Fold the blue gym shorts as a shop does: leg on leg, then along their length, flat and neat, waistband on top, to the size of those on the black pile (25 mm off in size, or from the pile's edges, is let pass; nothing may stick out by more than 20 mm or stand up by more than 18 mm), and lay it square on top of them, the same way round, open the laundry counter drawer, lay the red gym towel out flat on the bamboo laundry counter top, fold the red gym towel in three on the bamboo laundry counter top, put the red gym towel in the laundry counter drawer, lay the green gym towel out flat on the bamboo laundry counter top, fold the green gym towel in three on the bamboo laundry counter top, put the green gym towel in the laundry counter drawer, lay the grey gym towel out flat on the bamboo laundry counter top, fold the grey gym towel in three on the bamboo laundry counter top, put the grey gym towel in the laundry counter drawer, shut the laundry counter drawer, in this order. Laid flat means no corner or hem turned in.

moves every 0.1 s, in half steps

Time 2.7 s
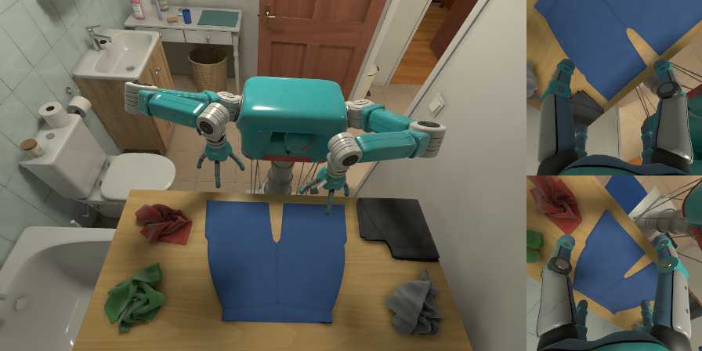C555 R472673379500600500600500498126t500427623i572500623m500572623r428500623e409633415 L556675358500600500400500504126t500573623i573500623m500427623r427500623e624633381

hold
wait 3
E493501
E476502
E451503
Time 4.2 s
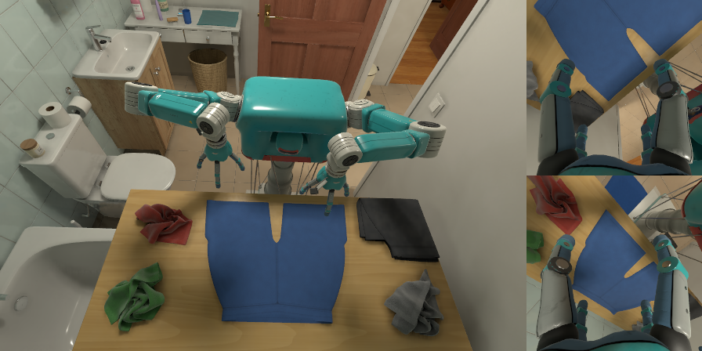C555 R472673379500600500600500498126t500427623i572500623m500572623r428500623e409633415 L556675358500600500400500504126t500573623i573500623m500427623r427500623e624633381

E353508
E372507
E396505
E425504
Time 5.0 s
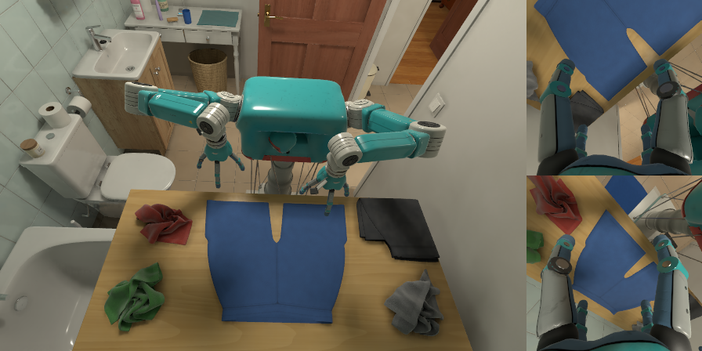C555 R472673379500600500600500498126t500427623i572500623m500572623r428500623e409633415 L556675358500600500400500504126t500573623i573500623m500427623r427500623e624633381

hold
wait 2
E501502
E504517
E511545
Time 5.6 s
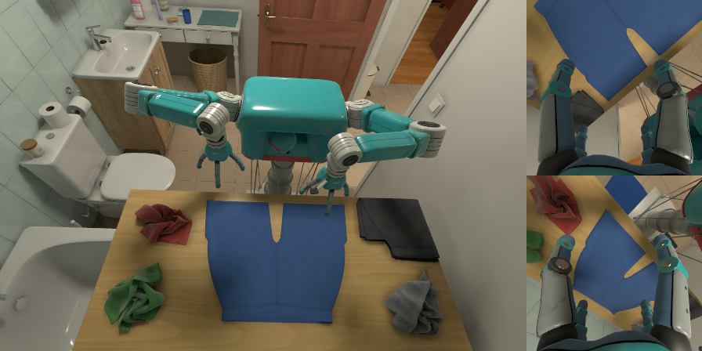C555 R472673379500600500600500498126t500427623i572500623m500572623r428500623e409633415 L556675358500600500400500504126t500573623i573500623m500427623r427500623e624633381

E519577
E525600
E527606
E523591
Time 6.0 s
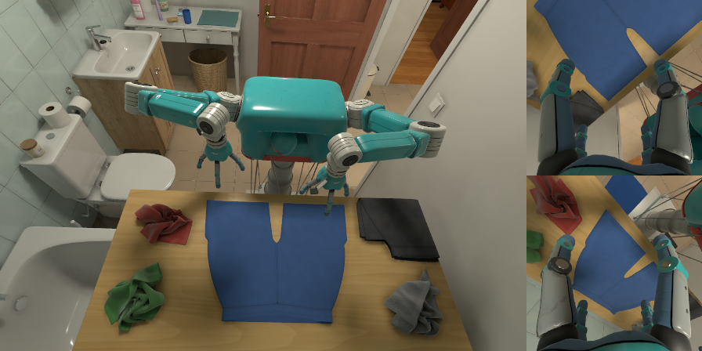C555 R472673379500600500600500498126t500427623i572500623m500572623r428500623e409633415 L556675358500600500400500504126t500573623i573500623m500427623r427500623e624633381

E515560
hold
hold
hold
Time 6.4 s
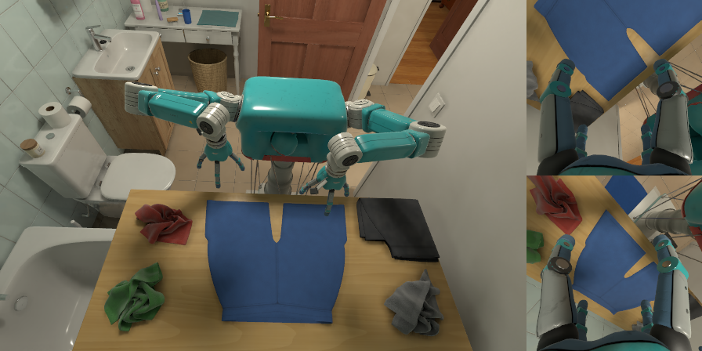C555 R472673379500600500600500498126t500427623i572500623m500572623r428500623e409633415 L556675358500600500400500504126t500573623i573500623m500427623r427500623e624633381

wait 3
E501498
E517484
E545459
E576432
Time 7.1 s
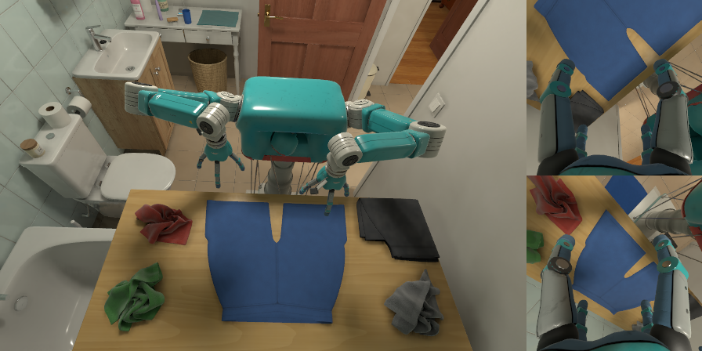C555 R472673379500600500600500498126t500427623i572500623m500572623r428500623e409633415 L556675358500600500400500504126t500573623i573500623m500427623r427500623e624633381

E594415
E592417
E568439
hold
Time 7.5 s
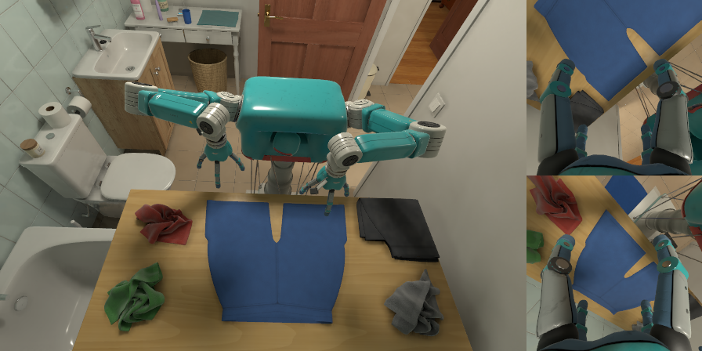C555 R472673379500600500600500498126t500427623i572500623m500572623r428500623e409633415 L556675358500600500400500504126t500573623i573500623m500427623r427500623e624633381

hold
hold
hold
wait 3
B500500501
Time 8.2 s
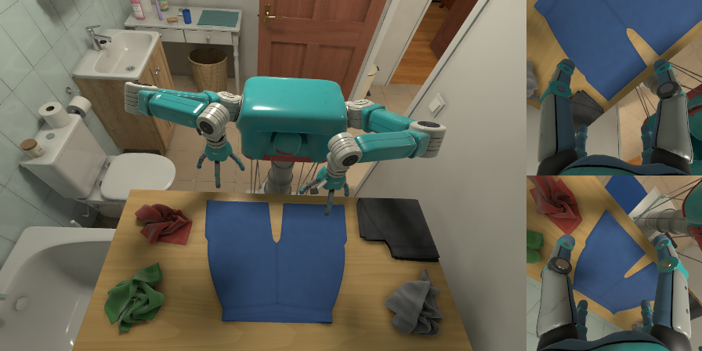C555 R472673379500600500600500498126t500427623i572500623m500572623r428500623e409633415 L556675358500600500400500504126t500573623i573500623m500427623r427500623e624633381

B500500505
B499500511
B498500518
B498501524
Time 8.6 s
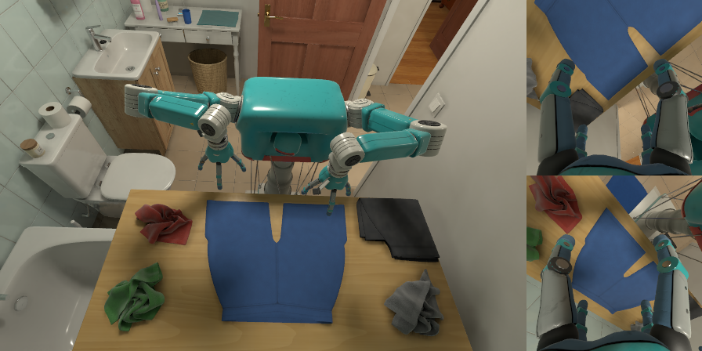C555 R473673378500600500600500500126t500427623i572500623m500572623r428500623e410633412 L558675359500600500400500501126t500573623i573500623m500427623r427500623e625633384

R501496504 L501496504 B498501529
B497502533
B497503538
B497504544
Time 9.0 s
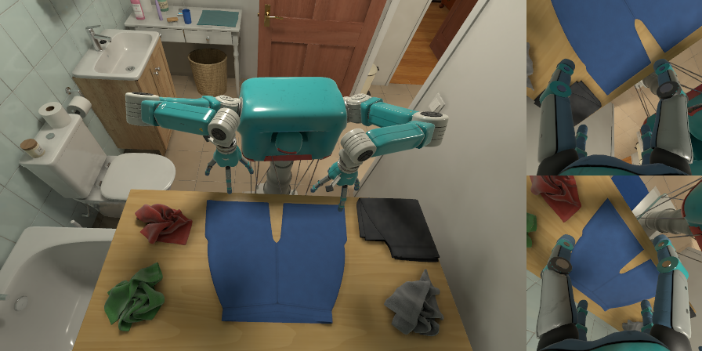C555 R480673374500600500600500510126t500427623i572500623m500572623r428500623e414633401 L567675363500600500400500492126t500573623i573500623m500427623r427500623e631633394

B496506548
R502498500 B495507553
L500498502 B495509560
L502498502 B496510565
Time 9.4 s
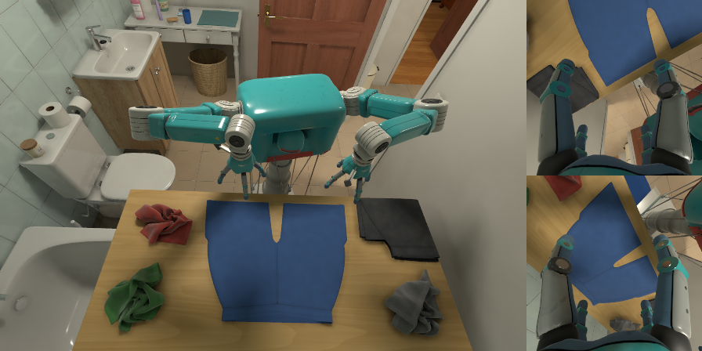C555 R492673368500600500597500524126t500427623i572500623m500572623r428500623e422633386 L579675370500600500403500477126t500573623i573500623m500427623r427500623e638633410

B496512570
B495513574
R500498500 B495515578
L500496502 B496518584
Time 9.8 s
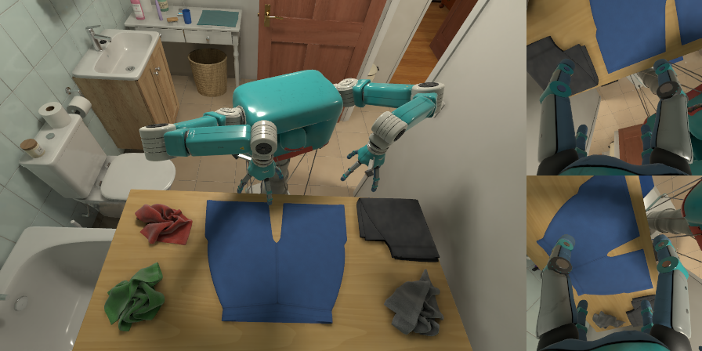C555 R507673364500600500591500541126t500427623i572500623m500572623r428500623e436633368 L592675381500600500408500460126t500573623i573500623m500427623r427500623e644633431

B497519590
B497521592
R500498500 B497523591
B497526590
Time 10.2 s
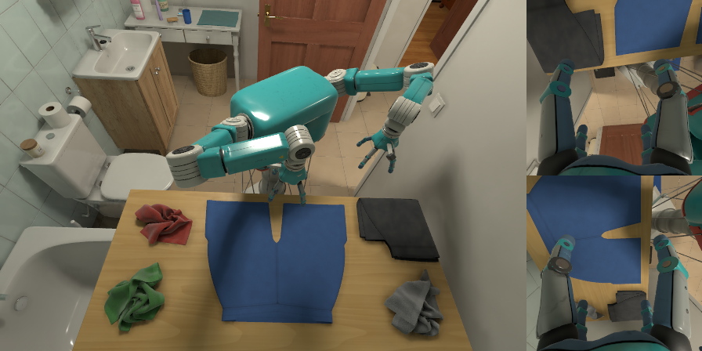C555 R530673361500600500578500562126t500427623i572500623m500572623r428500623e460633348 L608675399500600500421500439126t500573623i573500623m500427623r427500623e646633460

B497528589
B497530592
B497531589
B496534586
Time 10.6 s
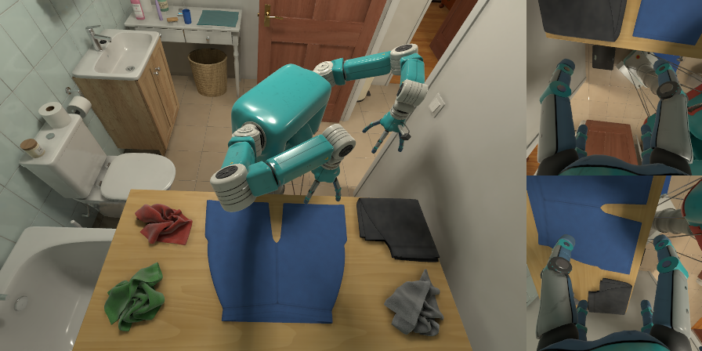C555 R555673364500600500559500580126t500427623i572500623m500572623r428500623e490633333 L621675421500600500440500420126t500573623i573500623m500427623r427500623e641633490

B495537585
B495540581
B494542585
R500498503 B494545584
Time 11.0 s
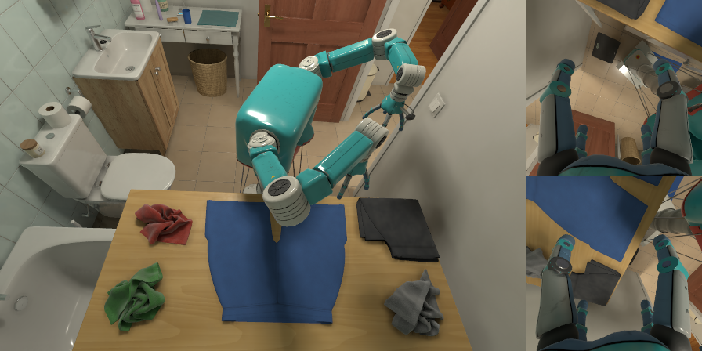C555 R578673372500600500537500593126t500427623i572500623m500572623r428500623e523633326 L627675444500600500462500408126t500573623i573500623m500427623r427500623e629633516

B494548579
L500498503 B495551575
B495554566
B494557556
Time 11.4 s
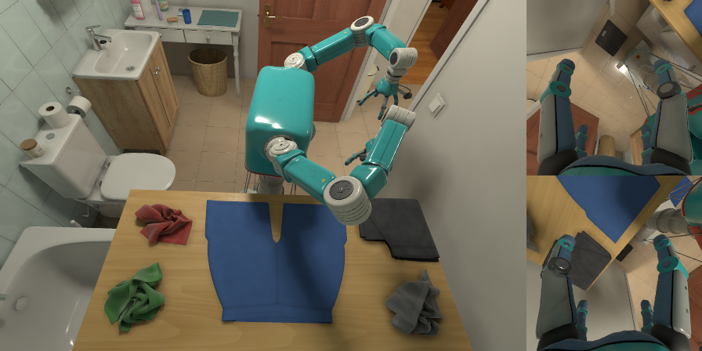C555 R600673387500600500511500599126t500427623i572500623m500572623r428500623e560633328 L629675469500600500487500401126t500573623i573500623m500427623r427500623e612633539

L498498496 B493559554
B492561568
B492563571
B493565559
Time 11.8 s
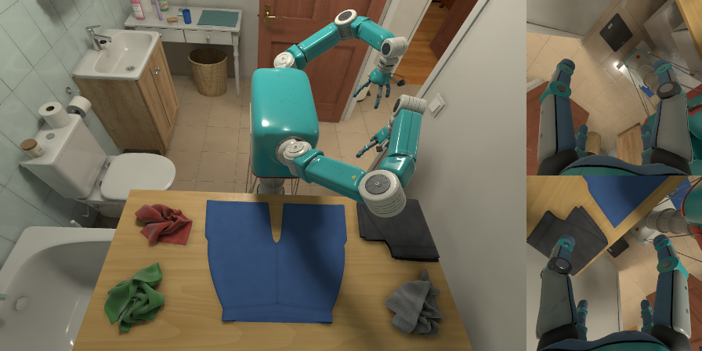C555 R612673400500600500493500600126t500427623i572500623m500572623r428500623e582633334 L625675486500600500505500400126t500573623i573500623m500427623r427500623e596633551

B493566556
B494568561
B495569570
B498570571
